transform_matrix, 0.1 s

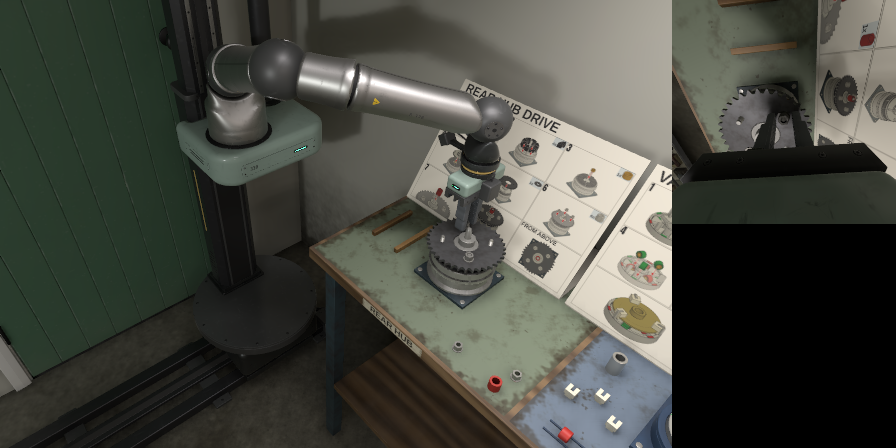R 628 173 910, 1 0 -100, 0 100 0, 23. Base. Camera 1063 -514 1559, -59 48 -65, 62 78 1
matrix: -1.000 0.001 0.006 0.628 0.001 1.000 -0.002 0.173 -0.006 -0.002 -1.000 0.910; gripper: 0.023
base: 0.000 0.000 0.000

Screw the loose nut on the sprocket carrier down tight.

matrix: -0.903 -0.430 0.006 0.627 -0.430 0.903 0.000 0.173 -0.006 -0.003 -1.000 0.910
